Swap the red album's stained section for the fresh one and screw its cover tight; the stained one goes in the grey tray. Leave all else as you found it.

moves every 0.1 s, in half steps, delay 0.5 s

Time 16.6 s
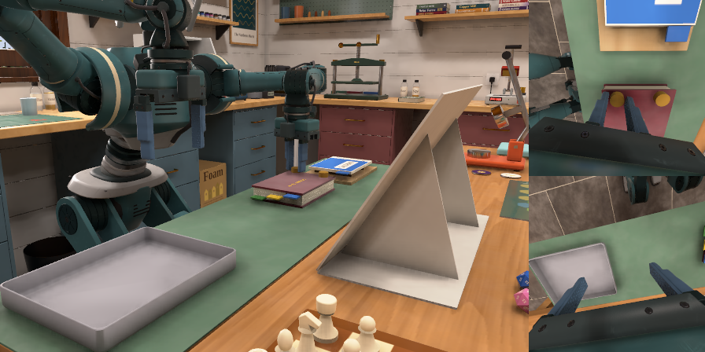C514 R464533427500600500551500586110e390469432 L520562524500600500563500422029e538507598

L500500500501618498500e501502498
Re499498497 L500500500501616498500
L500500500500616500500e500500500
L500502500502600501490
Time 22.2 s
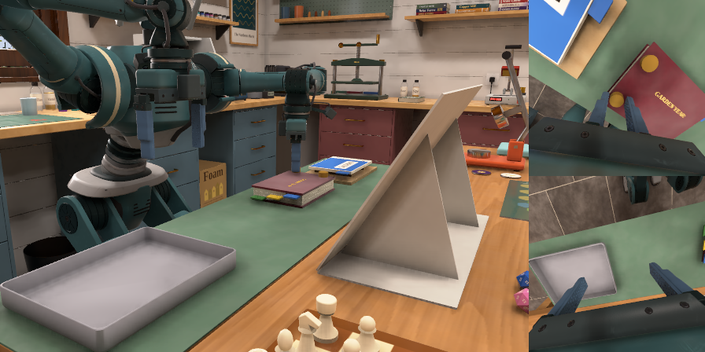C514 R464533427500600500551500586110e390468432 L520562524500600500468500405029e538508598

L500502500500566500500
L500500500502524501500
hold
L500500500
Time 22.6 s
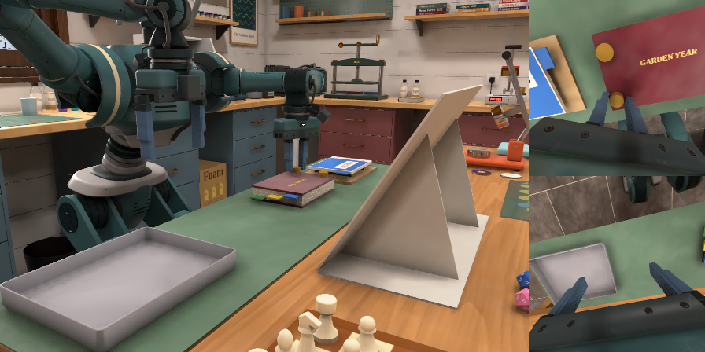C514 R464533427500600500551500586110e390467432 L520562524500600500406500466029e538509598

hold
hold
L499500502
hold
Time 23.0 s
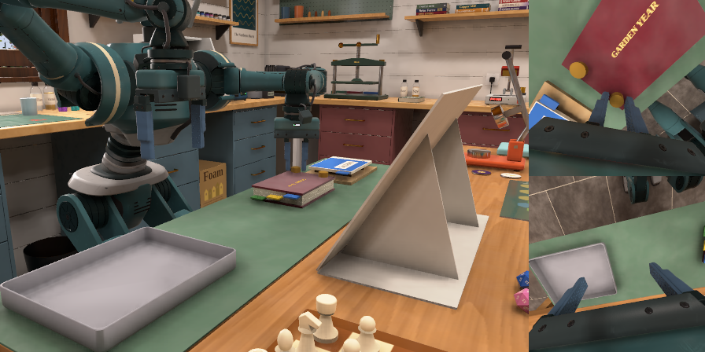C514 R464533427500600500551500586110e390467432 L520562524500600500400500506029e538509598

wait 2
L500500500498450499490
L500500500498400499500
L500500500500384500500
L500500500500384500500e501498498
